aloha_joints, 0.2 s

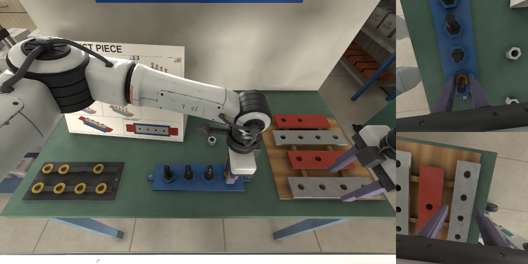R joints 111 90 -123 128 -97 81 -51, 315 -383 858, 0 0 -100, -100 0 0, 68. L joints 89 -4 -104 90 -91 77 4, 355 -93 828, 0 0 -100, 100 -1 0, 32. Torso joints 344. Base. Head 0 53. Camera 144 0 1305, 61 0 -80, 0 -100 0
[1.552, -0.078, -1.811, 1.565, -1.585, 1.336, 0.068, 0.25, 1.945, 1.569, -2.141, 2.229, -1.692, 1.413, -0.899, 0.53, 0.344, 0.000, 0.000, 0.000, -0.001, 0.919]

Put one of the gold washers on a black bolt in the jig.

[1.552, -0.076, -1.811, 1.569, -1.587, 1.335, 0.071, 0.31, 1.945, 1.569, -2.141, 2.229, -1.692, 1.413, -0.899, 0.53, 0.344, 0.000, 0.000, 0.000, -0.001, 0.919]
